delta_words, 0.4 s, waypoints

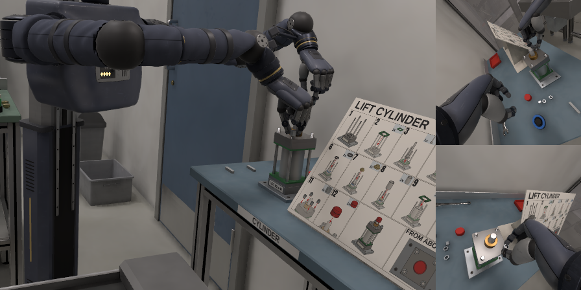R 203 254 1141, 9 97 23, 94 -1 -33, 0, tips 15 35 124, 16 58 126, 7 44 63, -10 42 56, -21 41 51. L 272 212 1357, 0 100 0, -46 0 89, 12, tips 15 -28 124, 15 -66 126, 7 -43 74, -10 -40 66, -22 -39 59. Base. Camera 427, 2 26 97, 100 -9 0

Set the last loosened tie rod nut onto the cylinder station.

R left 1 up 5 near 1 tipaway 0 close 1t503516494i503483494m500501499r499501499l500501499 L up 1t500500500i500501500m500500500r500500500l500500499 B500500500
